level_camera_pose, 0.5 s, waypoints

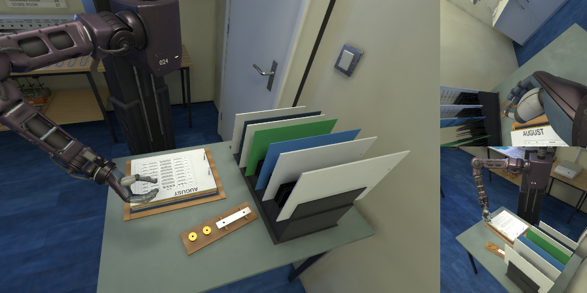R -153 473 321, 96 5 26, 19 57 -80, 13, tips 13 27 104, 18 52 106, 3 52 105, -10 52 102, -24 54 92. Base. Camera 660, 4 70 72, 100 -6 0
R462618330596505526519557420013t500500500i500500500m500500500r500500500l500500500 B500500500

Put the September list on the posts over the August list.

R504603311598501521520524405013
